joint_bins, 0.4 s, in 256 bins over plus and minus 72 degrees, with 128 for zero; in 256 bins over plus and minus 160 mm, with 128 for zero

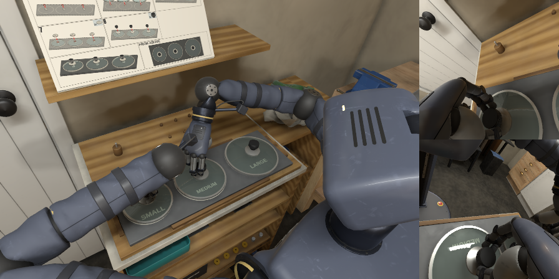R joints 89 20 -78 88 121 -84 -62, 439 24 85, 0 0 -100, -67 74 0, 27, tips 15 25 124, 24 67 126, 6 66 125, -10 40 65, -21 39 59. L joints 95 52 -83 135 64 -105 100, 444 194 86, 0 0 -100, -92 -39 0, 28, tips 15 -24 124, 24 -66 125, 6 -67 125, -10 -40 66, -21 -39 59. Torso joints 523. Base. Camera 11 306 671, 59 -43 -68, -54 -84 5

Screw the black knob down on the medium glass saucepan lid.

134 145 120 156 104 165 198 28 128 130 127 128 126 127 128 125 127 128 128 126 129 129 126 122 151 134 129 134 173 59 30 128 122 126 128 131 127 128 131 127 128 128 124 129 128 124 128 128 128 128
